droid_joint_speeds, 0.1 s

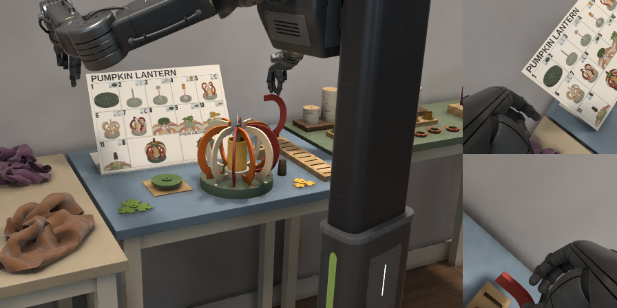R joints 45 60 -72 92 29 -49 68, 543 -351 979, 1 0 -100, 97 -26 1, 19, tips 13 24 105, 20 55 105, 5 55 105, -8 34 55, -18 33 50. L joints 43 57 -40 85 79 -60 -21, 574 333 1111, 0 0 -100, -82 57 0, 45, tips 13 0 104, 13 -79 105, 6 -37 62, -8 -34 55, -18 -32 50. Torso joints 930. Base. Camera -823 1020 1472, 71 -61 -35, -65 -76 1

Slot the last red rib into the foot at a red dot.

[0.01, -0.08, -0.06, -0.16, 0.05, 0.08, 0.00, 0.77, 0.000, 0.000, 0.000, 0.000, 0.000, 0.000, 0.000, 0.000, 0.000, 0.000, 0.000, 0.000, 0.000, 0.000, 0.000, 0.00, 0.00, 0.00, 0.01, 0.00, 0.00, 0.00, 0.43, 0.000, 0.000, 0.000, 0.000, 0.000, 0.000, 0.000, 0.000, 0.000, 0.000, 0.000, 0.000, 0.000, 0.000, 0.000, 0.000, 0.000, 0.000, 0.00]
